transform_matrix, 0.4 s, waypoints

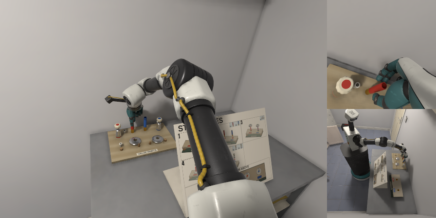R 589 -561 942, 0 0 -100, 68 -73 0, 27, tips 15 26 124, 24 68 126, 6 68 125, -10 40 66, -21 39 59. Base. Head -55 26. Camera 90 -81 1405, 48 -73 -48, -81 -58 7
matrix: 0.734 0.680 0.000 0.589 0.680 -0.734 0.002 -0.561 0.001 -0.002 -1.000 0.942; gripper: 0.027; thumb: 0.015 0.026 0.124; index: 0.024 0.068 0.126; middle: 0.006 0.068 0.125; ring: -0.010 0.040 0.066; little: -0.021 0.039 0.059
base: 0.000 0.000 0.000
head: -0.957 0.452

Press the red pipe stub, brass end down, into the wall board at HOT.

matrix: 0.734 0.680 -0.001 0.590 0.680 -0.734 0.002 -0.561 0.001 -0.002 -1.000 0.942; gripper: 0.012; thumb: 0.015 0.033 0.124; index: 0.024 0.057 0.126; middle: 0.006 0.059 0.125; ring: -0.010 0.040 0.067; little: -0.021 0.039 0.060
